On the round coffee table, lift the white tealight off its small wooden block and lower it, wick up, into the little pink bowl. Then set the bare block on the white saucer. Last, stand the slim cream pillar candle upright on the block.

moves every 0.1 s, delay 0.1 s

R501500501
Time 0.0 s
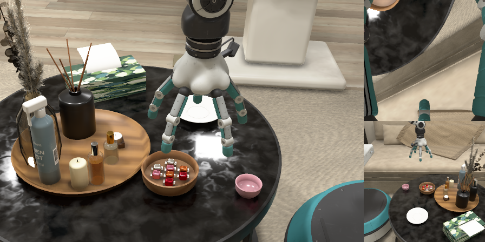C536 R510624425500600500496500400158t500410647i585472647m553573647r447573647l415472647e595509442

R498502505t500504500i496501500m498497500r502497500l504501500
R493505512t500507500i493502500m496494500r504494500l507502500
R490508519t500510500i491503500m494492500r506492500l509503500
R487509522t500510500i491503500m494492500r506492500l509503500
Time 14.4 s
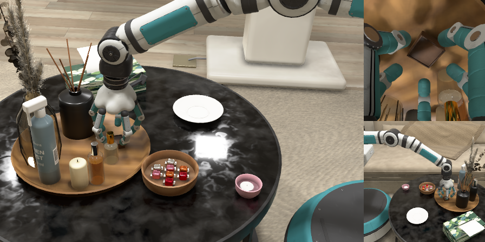C536 R462679491495600505495505400061t500462647i537488647m522531647r477531647l463489647e555574469

R501506500
R500510500
R501513499
R501513499
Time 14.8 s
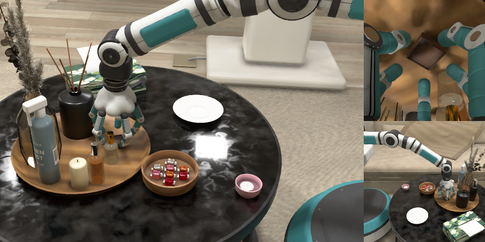C536 R462682491495600505495505400061t500462647i537488647m522531647r477531647l463489647e555577469

R500510500
R500508500
hold
hold
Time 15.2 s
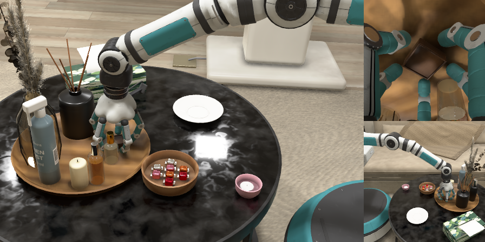C536 R462686491495600505495505400061t500462647i537488647m523531647r477531647l463489647e555580469

R501501501
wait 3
R501501500m501500500
hold
hold
Rt500502500i498501500m500498500r501498500l502500500
Rt500505500i495502500m498496500r503496500l505501500
Rt500505500
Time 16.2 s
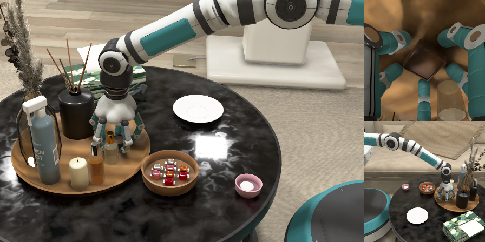C536 R463686491495600505495505400055t500465647i534489647m521529646r479529647l466489647e555579469

Rt500505500i495501500m497496500r503496500l505502500
Rt500505500i495501500m497496500r503496500l505502500
Rt500505500i495501500r503496500l505502500
Rt500505500i495502500m497496500r503496500l505502500
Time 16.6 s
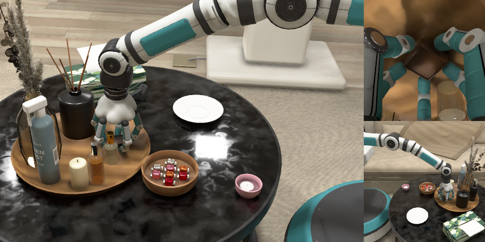C536 R462687491495600505495505400045t500470647i529490647m518525646r482525647l471491647e555579469

Rt500505500i495502500m497496500r504496500l505501500
Rt500505500i500501500r504495500l501500500
Rt500502499i497501498m499499499r502498498l503501498
R501501500t500504497i491503496m496495497r505494496l508502496
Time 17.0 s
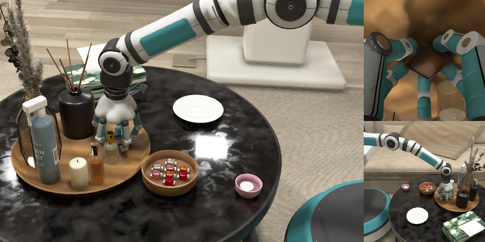C536 R462686491495600505495505400040t500473647i528491647m517524647r483523647l473492647e555579469

Rt500507496i487504494m493491495r507491494l512503495
Rt500506497i489503496m495493496r506493496l509502496
Ri489503495m495492496r506493496l510502496
Rt500507497i487504495m494491496r508494497
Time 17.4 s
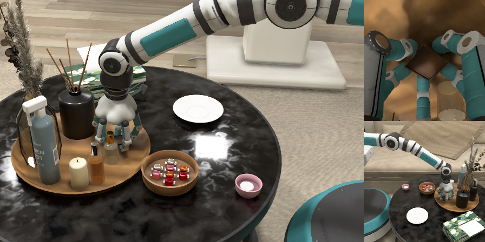C536 R463687491495600505495505400038t500474646i528491646m516523646r483520646l475494646e555579469

Rt500508496i486504494m493490495r509494496l511500496
hold
R500499501t500508497l510499496
R501492502
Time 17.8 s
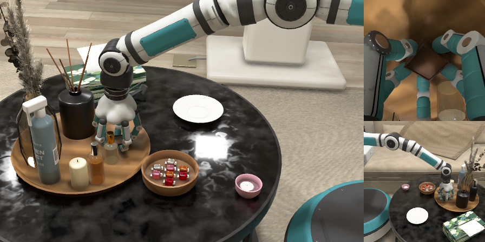C536 R462686491495600505495505400037t500474646i527491646m516523646r484520646l475494645e555579469

R504485504
R512482512r509496497l510498497
R521484522
R528486532
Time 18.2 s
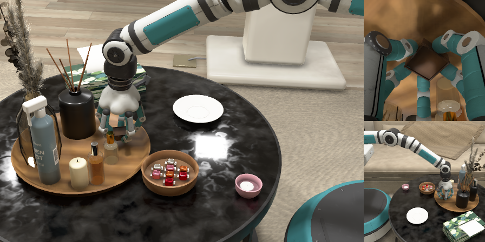C536 R467679496495600505495505400037t500474646i527491646m516523646r484520646l476493646e557568472

R534488536499500499500
R538492536
R540496533499500498500
R542500530498500498500m494489495l510498496
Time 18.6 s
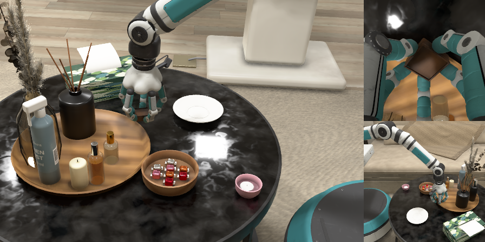C536 R482676512496600504496504400037t500474646i527491646m516523646r485520646l475493646e563555480

R544502528498500498500
R545504526
R545506524499500499500t500509496r508497497l510497496
R543507521
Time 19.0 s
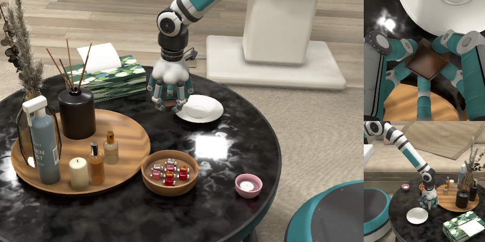C536 R501677525498600502496502400037t500474646i528491646m517522646r485520646l475493646e570547489

R540507518
R534507515500500499500
R527507513
R517508508i486505494r508498497l510496496
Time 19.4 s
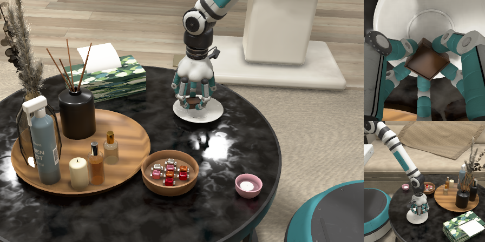C536 R517681533498600501496501400037t500474646i528490647m517522646r484520646l475493646e575544494

R510509504
R505507501
hold
hold
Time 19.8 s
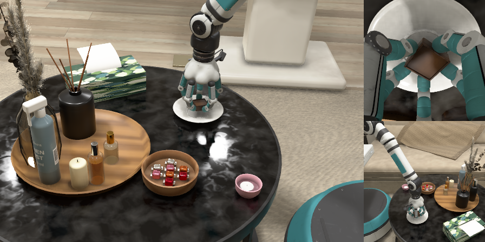C536 R519683534499600501496501400037t500474646i528491647m517522646r484521646l475493646e575545495

R500500500
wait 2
Rm492490495r509498497l510495497
hold
R500500499
hold
R500500500
hold
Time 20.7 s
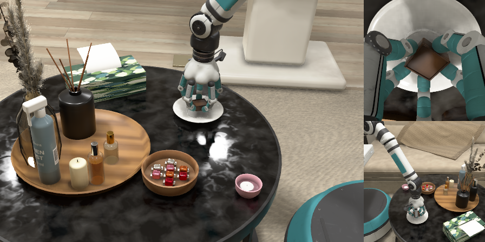C536 R518683534499600501496501400037t500474646i528491647m517522646r484521646l475493646e575545495

R500502500
R499504500
R498505500
R498505499
R498505499
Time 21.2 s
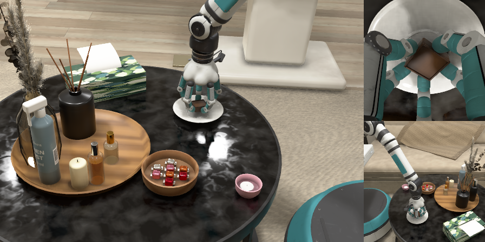C536 R518684534499600501496501400037t500474646i528491647m517522646r484521646l475493646e574547496

R499505500
R500506500
R500506500
R500506500
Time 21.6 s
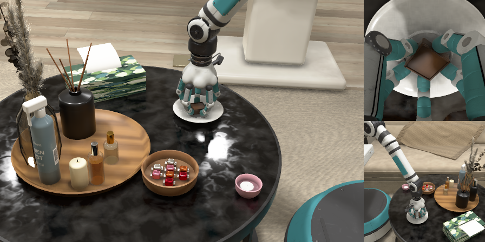C536 R517687534499600501496501400037t500474646i528491647m517522646r484521646l475493646e574549496

R500506500
R501500500
R501499499
Rt501509496m493488494l509496497
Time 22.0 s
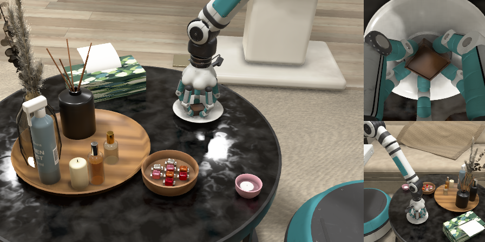C536 R517687534499600502496501400037t500474646i528491647m517523646r484521646l475493646e574549496

hold
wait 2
Rt500505498i492503497m496493497r505499499l505498499
R500499500t500501500i499500500m500499500r501500500l501500500
Rt500499500i501500500m500501500r500501500l499500500
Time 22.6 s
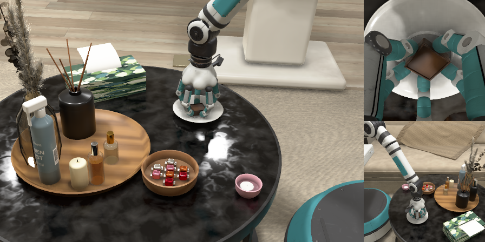C536 R517687534499600501496501400039t500474646i529491647m517523646r484521646l475493646e574548496

R500499500m500501500r500501500
R501499500t500499500r500501500l499499500
R501497500i500500499m501500500r499501500l499499500
R500491499t500495500i504499500m503503500r497504500l495497500
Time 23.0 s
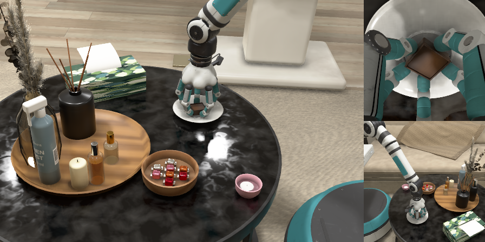C536 R517686534499600501496501400041t500472646i530491647m518524647r483522646l473493646e574548496

R498484496t500491500i508497500m505507500r495508500l491496500
R493480487500499501500t500489500i510496500m506509500r494510500l489495500
R488478477500497502500t500492500i506498500
R483477469500496503500t500495500m502503500
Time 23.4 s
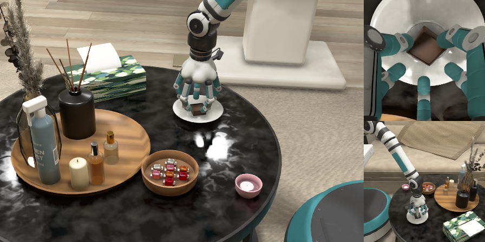C536 R514677528497600501498501400062t500461646i539487647m524532647r477531646l463488646e575541491

R481478463499494503500
R479479461499493504500
R478479461500493505500
R479479460500493505500
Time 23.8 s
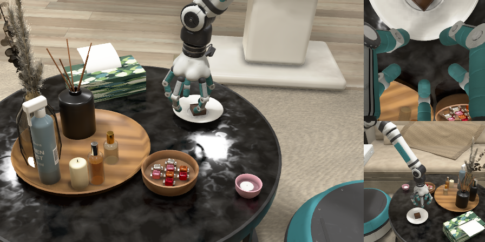C536 R505668511491600501507501400066t500459646i539487647m524533647r476533646l461487646e575533481

R479479460500492505500
R478479461500491505500
R479479461500491506500
R479479460501492506500
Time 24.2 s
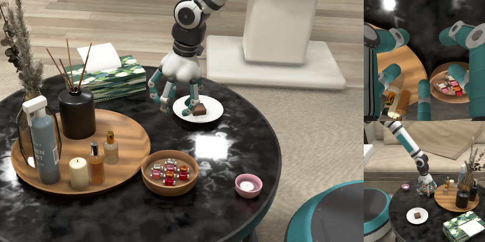C536 R497659495485599499518502402066t500459646i539487647m524533647r476533647l461487646e577527471

R478479460501491506500
R478479461501491506500
R478480463501492506500
R476483465501492506500
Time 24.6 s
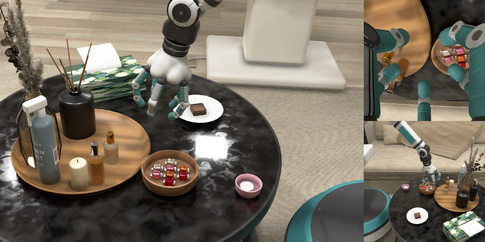C536 R488650477476597499531506405066t500459646i539487647m524533647r476533647l461487646e578522462

R474488467501492506500
R472493471501493505500
R470498475501494504500
R467504479501494505500
